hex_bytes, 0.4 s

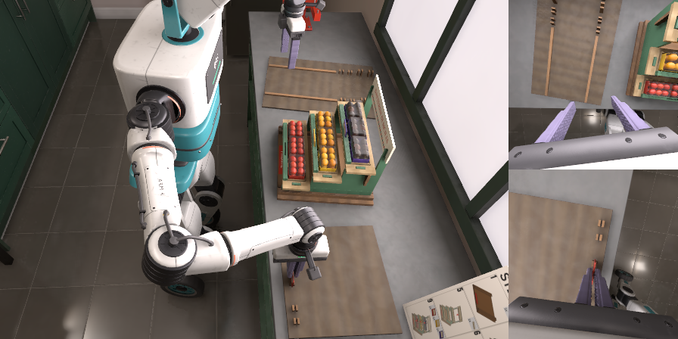R 139 948 388, 1 100 0, -100 1 -6, 7. L 150 787 1122, 0 100 0, 21 0 -98, 86. Base. Camera 1816, 3 79 61, 100 -4 0

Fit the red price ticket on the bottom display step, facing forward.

800800800800800800F8980080080080080080053B800800800
